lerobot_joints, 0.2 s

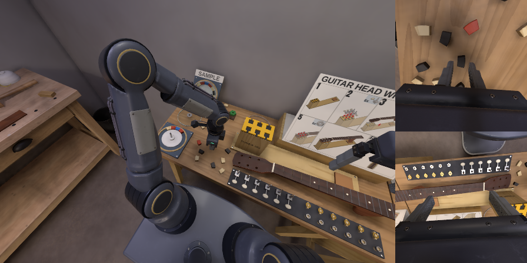R joints -21 -12 -6 98 -21 99 13, 298 -266 323, 0 0 -100, 0 100 0, 110. L joints -8 29 12 118 -35 46 -33, 379 120 43, 0 0 -100, 98 20 0, 30. Torso joints 506. Base. Camera 37 31 648, 51 25 -82, 44 -90 0
{"right_j1.pos": -21.2, "right_j2.pos": -11.6, "right_j3.pos": -5.6, "right_j4.pos": 97.8, "right_j5.pos": -20.6, "right_j6.pos": 98.9, "right_j7.pos": 13.5, "right_grip.pos": 100, "left_j1.pos": -7.6, "left_j2.pos": 28.6, "left_j3.pos": 11.9, "left_j4.pos": 118.2, "left_j5.pos": -35.4, "left_j6.pos": 45.9, "left_j7.pos": -32.8, "left_grip.pos": 27, "t1.pos": 505.5, "forward.pos": 0.0, "left.pos": 0.0, "turn_left.pos": 0.0}

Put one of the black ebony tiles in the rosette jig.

{"right_j1.pos": -21.2, "right_j2.pos": -11.6, "right_j3.pos": -5.6, "right_j4.pos": 97.8, "right_j5.pos": -20.6, "right_j6.pos": 98.9, "right_j7.pos": 13.5, "right_grip.pos": 100, "left_j1.pos": -7.8, "left_j2.pos": 30.4, "left_j3.pos": 10.9, "left_j4.pos": 118.6, "left_j5.pos": -36.8, "left_j6.pos": 43.7, "left_j7.pos": -31.6, "left_grip.pos": 27, "t1.pos": 505.5, "forward.pos": 0.0, "left.pos": -0.2, "turn_left.pos": 0.0}
